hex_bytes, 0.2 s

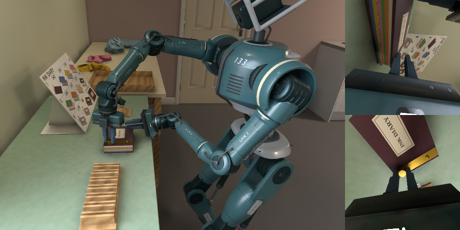R -221 548 851, -1 100 1, 97 1 -22, 19. L -166 549 979, -97 23 13, -23 -97 3, 11. Base. Camera 604, 2 45 89, 100 -5 0

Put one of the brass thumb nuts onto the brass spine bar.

800800800800800800FFF800800800800800800E34800800800
